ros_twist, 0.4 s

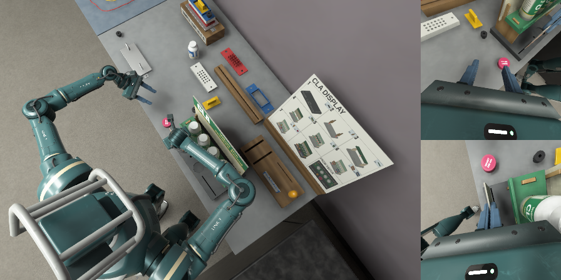R 418 110 955, 12 34 -93, 94 -34 -1, 2. L 507 326 959, 26 -71 -65, -94 -34 0, 52. Base. Camera 259 -211 2005, 22 17 -96, 59 -81 -1

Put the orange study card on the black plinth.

right_twist: {linear: {x: 0.010, y: 0.002, z: -0.033}, angular: {x: 0.00, y: -0.01, z: 0.04}}
right_gripper: {position: 0.000}
left_twist: {linear: {x: 0.000, y: 0.000, z: 0.000}, angular: {x: 0.00, y: 0.00, z: 0.00}}
left_gripper: {position: 0.052}
cmd_vel: {linear: {x: 0.000, y: 0.000}, angular: {z: 0.000}}
